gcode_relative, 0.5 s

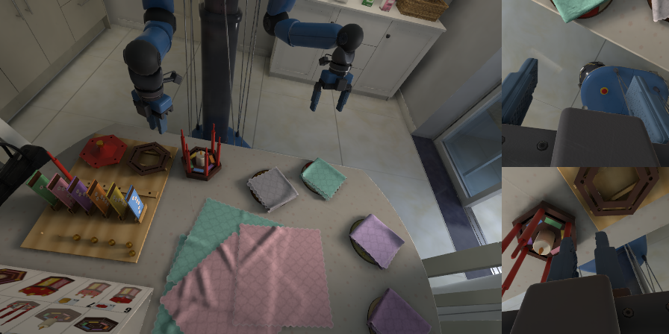R 422 -232 209, 0 0 -100, -60 -80 0, 22. L 364 340 243, 26 0 -97, 0 -100 0, 94. Base. Camera 965 -120 768, -55 22 -81, 16 98 15

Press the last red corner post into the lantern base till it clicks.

T1 G91 G1 X22.2 Y-114.8 Z-0.6 A0.4 B-0.1 C-0.5 S22.0
